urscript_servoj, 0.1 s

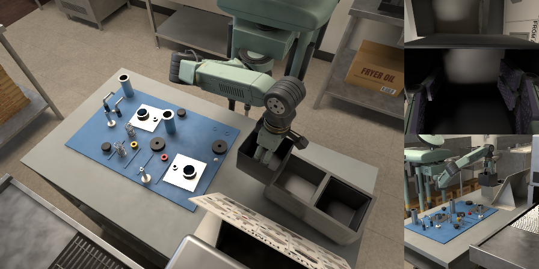R joints 30 120 -66 98 -56 107 -5, 600 202 1098, 0 -1 -100, 99 -11 0, 78. Torso joints 616. Base. Camera 1031 275 1774, -49 -33 -81, -50 86 -5
servoj([0.5233, 2.0896, -1.1581, 1.7060, -0.9772, 1.8588, -0.0841])
rq_move(90)
set_torso([0.616])
set_base([0.000, 0.000, 0.0000])

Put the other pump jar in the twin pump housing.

servoj([0.3710, 2.0721, -1.1815, 1.6644, -1.0101, 1.8674, 0.0227])
rq_move(85)
set_base([0.000, 0.000, -0.0002])
